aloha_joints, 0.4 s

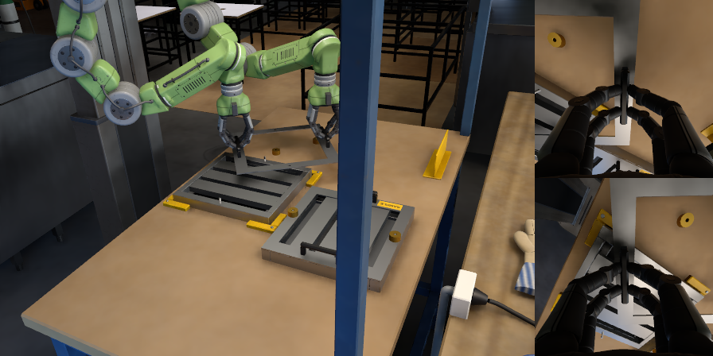R joints -37 -22 42 95 115 155 115, 339 -3 96, 0 1 -100, 81 59 0, 5, tips 19 -9 146, 18 12 146, -18 12 146, -18 -10 146. L joints -6 15 22 74 123 144 -15, 550 146 97, 0 0 -100, 81 58 0, 5, tips 18 11 146, 18 -10 146, -18 -10 146, -18 11 146. Torso joints 813. Base. Camera 1050 -1099 709, -43 76 -49, 88 46 -5
[-0.110, 0.257, 0.392, 1.288, 2.141, 2.518, -0.264, 0.04, 0.018, 0.011, 0.146, 0.018, -0.010, 0.146, -0.018, -0.010, 0.146, -0.018, 0.011, 0.146, -0.639, -0.382, 0.740, 1.662, 2.004, 2.701, 2.006, 0.04, 0.019, -0.009, 0.146, 0.018, 0.012, 0.146, -0.018, 0.012, 0.146, -0.018, -0.010, 0.146, 0.813, 0.000, 0.000, 0.000]

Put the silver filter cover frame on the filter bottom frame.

[-0.279, 0.329, 0.351, 1.232, 2.185, 2.456, -0.266, 0.00, 0.018, -0.016, 0.130, 0.018, 0.027, 0.122, -0.018, 0.025, 0.122, -0.018, -0.027, 0.121, -0.603, -0.537, 0.768, 1.778, 2.019, 2.676, 2.207, 0.00, 0.019, 0.017, 0.131, 0.018, -0.024, 0.122, -0.018, -0.026, 0.122, -0.018, 0.026, 0.122, 0.814, 0.000, 0.000, 0.000]
